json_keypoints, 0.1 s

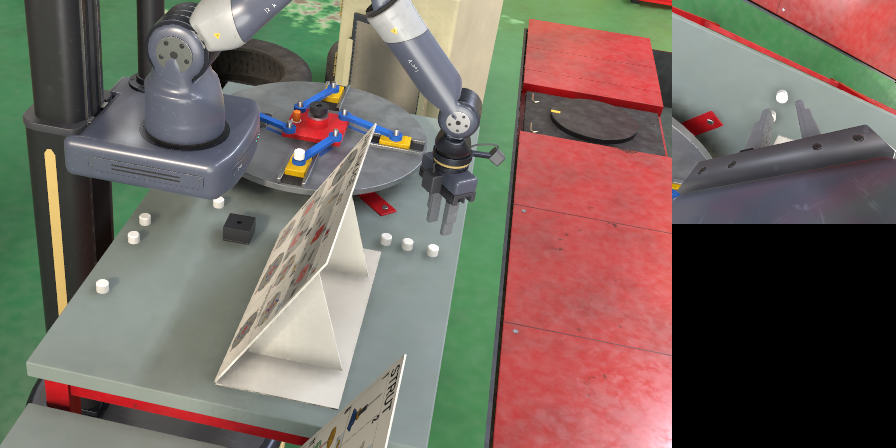R 548 -6 75, 0 0 -100, 63 -77 0, 35. Base. Camera 546 -1459 1011, -11 82 -56, 98 19 9
{"arm": {"points": [548.5, -6.4, 195.2, 531.0, 14.7, 75.2, 565.7, -27.7, 75.2]}, "base": [0.0, 0.0, 0.000]}

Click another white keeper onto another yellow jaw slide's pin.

{"arm": {"points": [548.5, -6.0, 192.9, 531.1, 15.1, 72.9, 565.8, -27.3, 72.9]}}
